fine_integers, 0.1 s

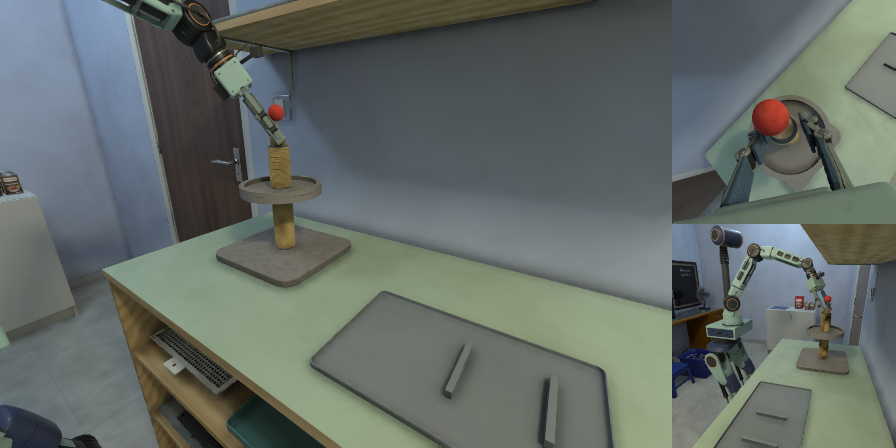R 654 -37 1177, 46 -33 -82, -57 -82 1, 52. Base. Camera 97 -641 1232, 75 56 -35, 59 -80 -1
65354,-3690,117728,27022,-8495,8327,5234,0,0,0

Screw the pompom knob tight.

65232,-3762,117728,29054,-3831,8840,5183,-1,-8,-4
